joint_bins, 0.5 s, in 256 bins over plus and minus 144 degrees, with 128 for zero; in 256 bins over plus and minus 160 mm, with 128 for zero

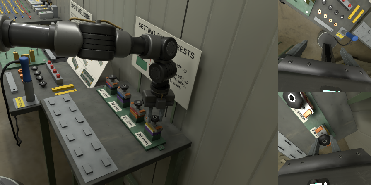R joints 91 54 -112 43 -75 16 32, 531 -648 102, 0 0 -100, 76 -65 0, 34. L joints 126 27 -89 137 -77 35 -156, 352 159 352, 0 0 -100, 0 -100 0, 110. Torso joints 796. Base. Camera -126 -1008 683, 70 48 -53, 61 -79 10

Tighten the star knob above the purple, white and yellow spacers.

130 128 124 129 129 130 160 53 129 128 128 127 128 129 127 255 121 128 128 128
